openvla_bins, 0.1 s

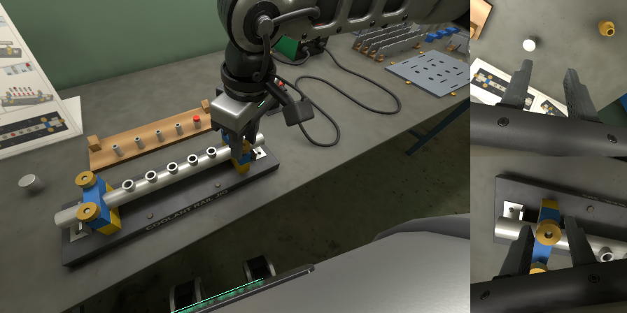R 16 -21 360, 0 59 80, -58 65 -48, 36. L -413 -7 217, -8 54 84, -62 63 -47, 37. Base. Head -17 54. Camera 386, 0 -59 -80

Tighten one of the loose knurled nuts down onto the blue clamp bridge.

128 128 128 128 111 105 84 128 128 128 128 128 128 87 128 128 128 128 128
